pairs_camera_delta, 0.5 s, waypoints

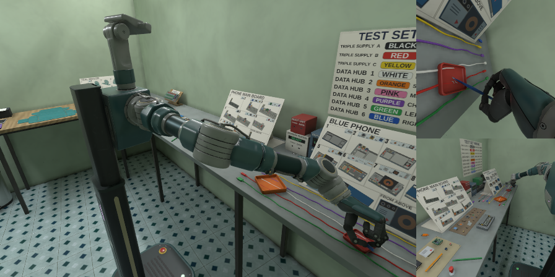R 415 287 592, -2 98 -18, 92 -5 -38, 0, tips 19 38 106, 20 52 108, 7 45 63, -10 43 56, -22 42 51. Base. Camera 565, -5 -92 -39

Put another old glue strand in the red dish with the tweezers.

position x=+0 y=+7 z=+3 rotation rx=+0.1 ry=+0.0 rz=+0.0 thumb thumb_x=+1 thumb_y=+5 thumb_z=-3 index index_x=+0 index_y=-4 index_z=-3 middle middle_x=+0 middle_y=+0 middle_z=+0 ring ring_x=+0 ring_y=+0 ring_z=+1 little little_x=+0 little_y=+0 little_z=+0 | base forward=+0 left=+0 turn_left=+0.0
